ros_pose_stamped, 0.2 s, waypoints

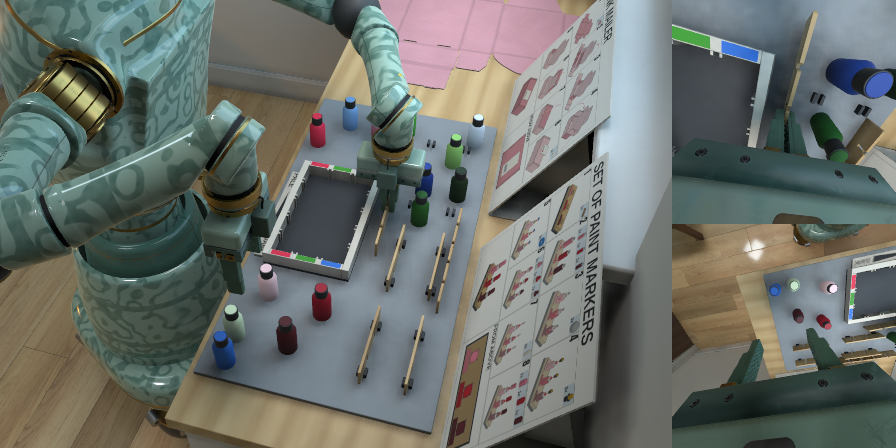R 429 -376 246, 0 0 -100, -4 100 0, 61. L 547 -19 38, 0 -1 -100, 100 3 0, 3. Base. Camera 718 -927 983, -19 65 -74, 96 28 -1
right_pose: {position: {x: 0.4294, y: -0.3756, z: 0.2457}, orientation: {x: -0.020, y: 1.000, z: 0.000, w: 0.002}}
right_gripper: {position: 0.0612}
left_pose: {position: {x: 0.5469, y: -0.0189, z: 0.0380}, orientation: {x: 0.696, y: 0.718, z: -0.003, w: 0.003}}
left_gripper: {position: 0.0030}
base: {forward: 0.0000, left: 0.0000, turn_left: 0.000}

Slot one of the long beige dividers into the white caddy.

right_pose: {position: {x: 0.4554, y: -0.3461, z: 0.2371}, orientation: {x: -0.103, y: 0.995, z: -0.001, w: 0.014}}
right_gripper: {position: 0.0363}
left_pose: {position: {x: 0.5463, y: -0.0190, z: 0.0584}, orientation: {x: 0.696, y: 0.718, z: -0.003, w: 0.004}}
left_gripper: {position: 0.0000}
base: {forward: 0.0001, left: 0.0000, turn_left: 0.000}
